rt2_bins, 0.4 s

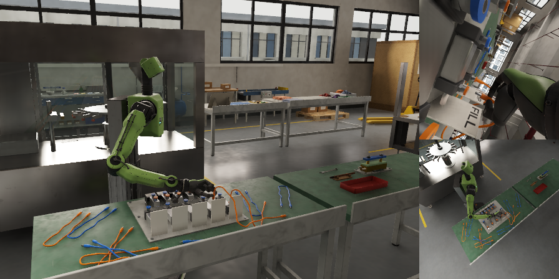R 515 -403 975, 89 -41 -19, 42 91 3, 0, tips 18 36 107, 20 55 109, 7 46 62, -10 44 55. Base. Camera 711 -1906 1629, -14 96 -24, 99 15 1

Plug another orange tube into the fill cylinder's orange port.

0 128 128 127 128 128 128 255 129 128 127 128 128 128 128 127 129 128 128 128 128 128 128
